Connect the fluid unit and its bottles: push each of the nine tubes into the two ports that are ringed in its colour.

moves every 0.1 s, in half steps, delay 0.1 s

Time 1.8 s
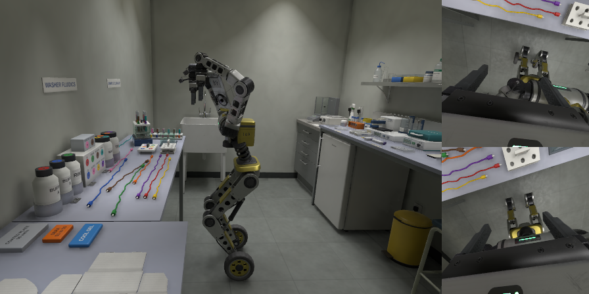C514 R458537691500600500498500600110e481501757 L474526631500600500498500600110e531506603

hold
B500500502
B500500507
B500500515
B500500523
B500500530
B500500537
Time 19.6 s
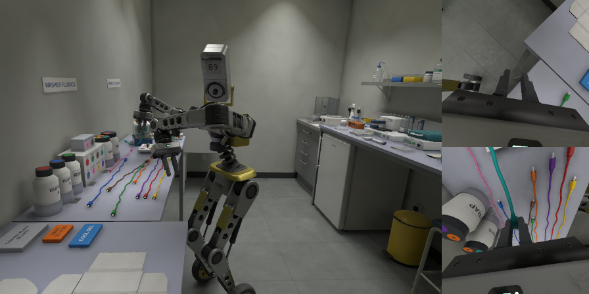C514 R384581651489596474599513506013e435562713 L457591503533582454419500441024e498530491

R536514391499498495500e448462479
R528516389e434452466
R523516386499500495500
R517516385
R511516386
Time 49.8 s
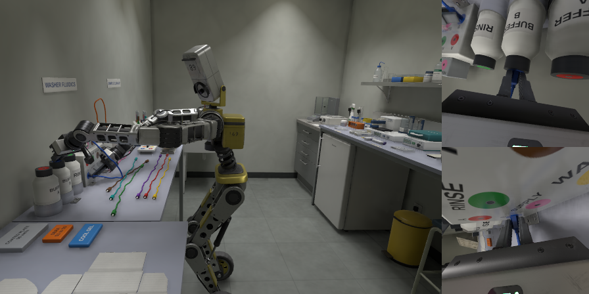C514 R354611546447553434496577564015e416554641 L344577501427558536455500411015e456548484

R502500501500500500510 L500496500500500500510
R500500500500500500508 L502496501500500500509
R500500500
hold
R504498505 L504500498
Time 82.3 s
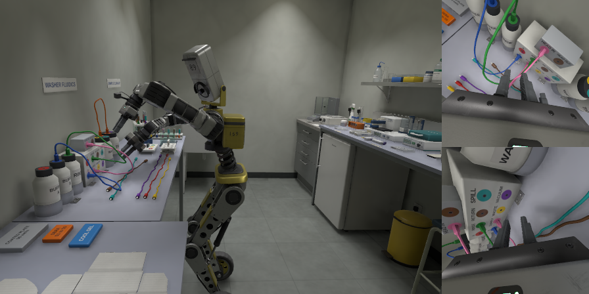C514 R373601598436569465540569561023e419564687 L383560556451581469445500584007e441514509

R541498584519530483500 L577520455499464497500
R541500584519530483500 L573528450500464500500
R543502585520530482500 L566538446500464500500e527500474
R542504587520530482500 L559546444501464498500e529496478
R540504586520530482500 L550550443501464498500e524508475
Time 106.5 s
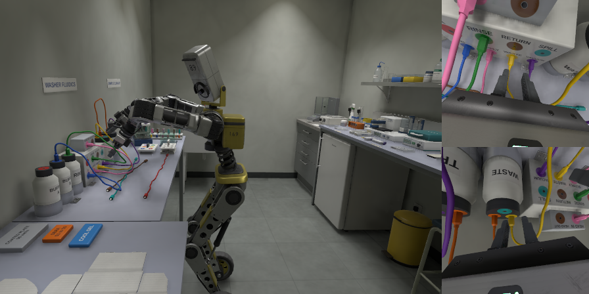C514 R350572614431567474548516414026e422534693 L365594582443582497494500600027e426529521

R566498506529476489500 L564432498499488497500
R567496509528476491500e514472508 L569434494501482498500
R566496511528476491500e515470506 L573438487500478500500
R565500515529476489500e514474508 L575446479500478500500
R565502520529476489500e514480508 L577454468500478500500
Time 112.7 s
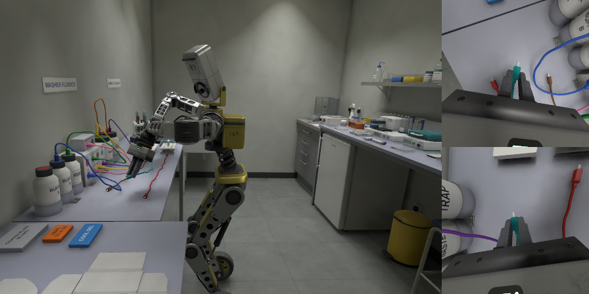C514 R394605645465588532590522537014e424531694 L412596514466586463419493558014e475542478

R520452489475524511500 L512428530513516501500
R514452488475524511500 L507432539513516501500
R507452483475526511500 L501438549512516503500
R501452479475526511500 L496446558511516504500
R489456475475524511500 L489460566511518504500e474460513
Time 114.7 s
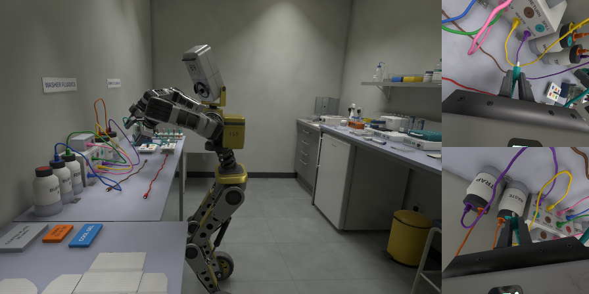C514 R372566621438578494555537425014e426524693 L397579582446579528471451582014e443527498

R440498500474524513500 L435532543505514515500
R440500500476524514500 L429532535505516515500
R442502501477524512500 L426530524504514514500e475526523
R446502501475524511500 L425528516502510513500e478520522
R452502502474524513500 L430524508502506508500
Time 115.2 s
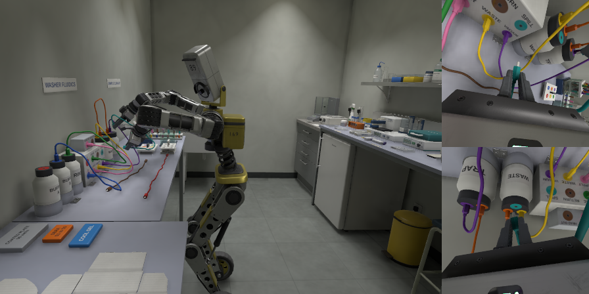C514 R353565620427568492529521407014e423528691 L378589595441569541491443582014e434535506

R457502502474524513500 L436520502
R468502502478522510500 L451514497
R480502502482518508500 L468508495
R491502499490510506500 L485504498
hold
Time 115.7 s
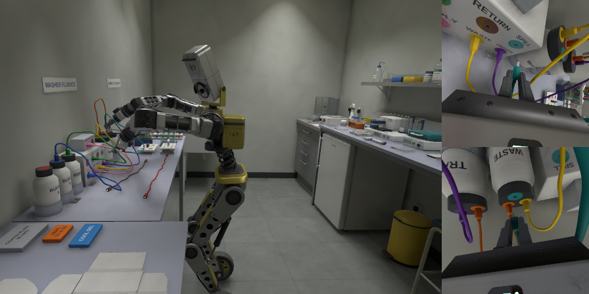C514 R343566621419558494508501400014e420534688 L364594596440567544495442582014e429538510

R500500500
hold
L499498497
R503508495499500502500 L493502491499500497500
R506516490498500503500 L485506486498502496500
R504524489500500504500 L479504488500504496500
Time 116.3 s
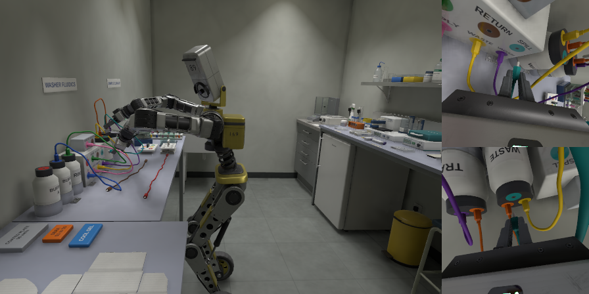C514 R343567620418557494507499400014e420534688 L362594595441568543495443582014e429538511

R502526492500502504500 L475502492500502496500
R502526497 L475502495
R500524500 L479502499
R500524500 L480500498
R500524500e500506500 L480498498e495496509
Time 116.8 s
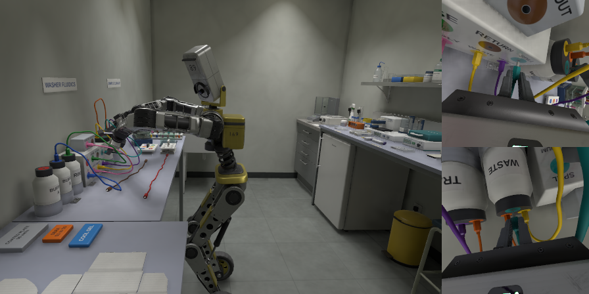C514 R344574619416555495506499400014e419538687 L356595593443569544495443582014e428538512

R500516500 L487498499e495496509
R500516500501500498500 L491498499e498498503
Le499500502
hold
R500518500 L492498498
R500528500 L485498498
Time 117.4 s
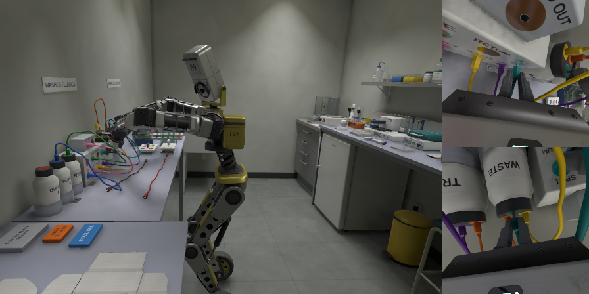C514 R344575619415553495506499400013e419538687 L354595593443570544494443582014e428538514

R498540499 L474500496
R496556500 L466500494
R496568500 L460500493
R496572500 L465500493
R496568500 L467500492
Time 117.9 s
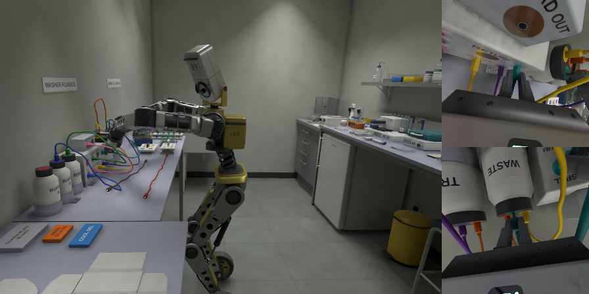C514 R344575619412548495505499400013e419540688 L353595593445570545495443582014e427539515

R496550500 L481500496
R498530499 L495500497
R500522500 L501498498
R500516500 L503498499
L504498500
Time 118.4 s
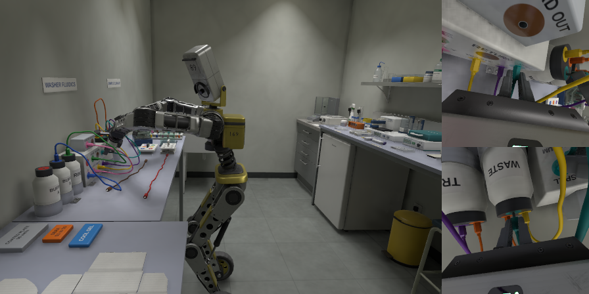C514 R344575619414551495506499400013e419539688 L353595593443569545495443582014e427538514

R500514500 L504498500500500500500
hold
hold
R500530500
R503546499e498510499 L505498499
R503564499e497520498
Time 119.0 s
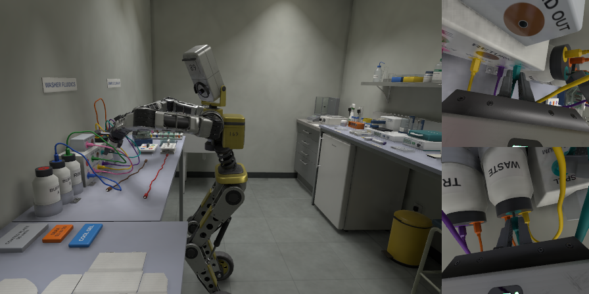C514 R344575619415552495506499400013e419539688 L353595593443569544495443582014e427538514

R503578499e495530497
R502582501e495530497
R500578500e496520495
R497534501
R502508501
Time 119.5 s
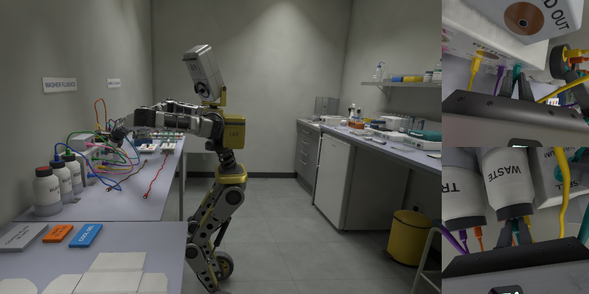C514 R344578619413549495506499400014e419541688 L353595593443569544495443582014e427538514

R502498501
R502492501
R500490500
hold
R501490498
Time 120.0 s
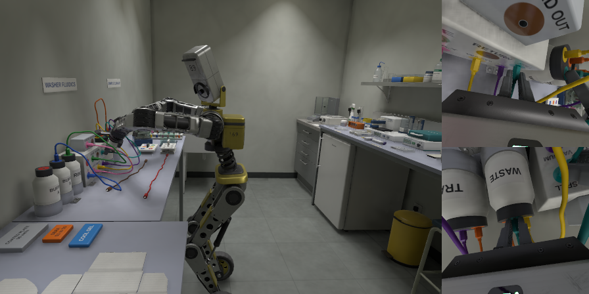C514 R344578619417555495506500400013e419539687 L353595593443569544495443582014e428538514

hold
hold
R503494499
R503498499500500500500
hold
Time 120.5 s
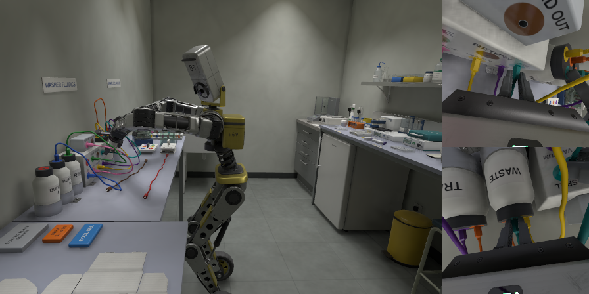C514 R344577619417555495506500400013e419539687 L353595593443569544495443582014e428538514

hold
hold
R502498501499500502510
R502498501499500502508
R503498499
R498480499502500497500
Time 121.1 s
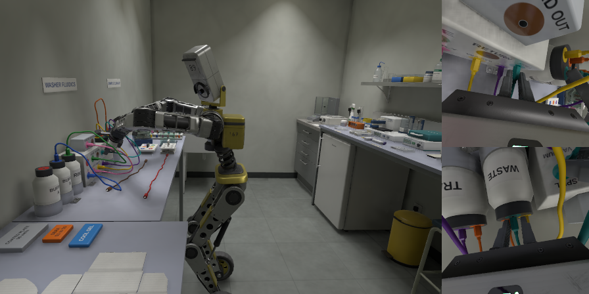C514 R344577619416555495506499400021e419539687 L353595593443569544495443582014e428538514

R496456500501500494500
R497462501500500493500
R500484500
hold
hold
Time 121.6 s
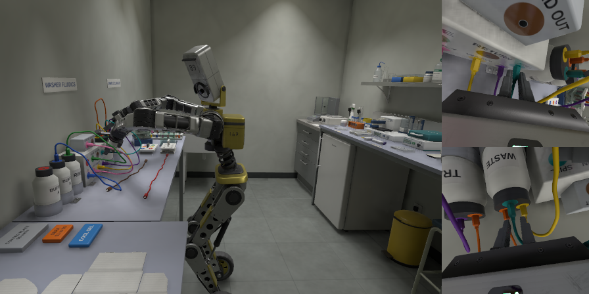C514 R343570619419558495506499400021e419536687 L353595593443569544495443582014e428538514

R500500500500500500488
hold
hold
hold
hold
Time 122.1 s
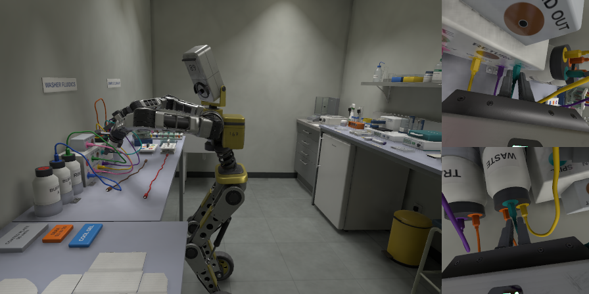C514 R343570619419558495506499400010e419536687 L353595593443569544495443582014e428538514

hold
R501512498
R501524498
R503536499
R503548499
R503556499
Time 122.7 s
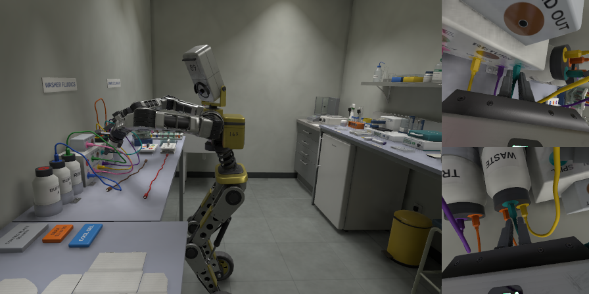C514 R343570619417556495506499400011e419537687 L353595593443569544495443582014e427538514

R503556499
R504556498502500489505
hold
hold
hold
